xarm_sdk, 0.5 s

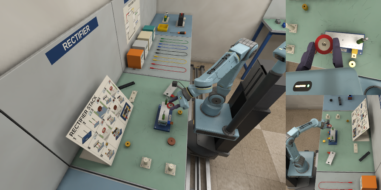R 401 318 1069, 74 21 -64, 27 -96 1, 41. Base. Camera 412 861 1684, 19 -66 -73, -97 -24 -3
arm.set_servo_cartesian([401.1, 317.8, 1068.6, 179.5, -50.2, 16.1])
arm.set_gripper_position(484)
base.move(0.0, 0.0, 0.0)

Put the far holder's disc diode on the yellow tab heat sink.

arm.set_servo_cartesian([386.4, 269.0, 1000.7, 179.4, -49.8, 15.0])
arm.set_gripper_position(378)
base.move(0.0, -0.1, 0.0)
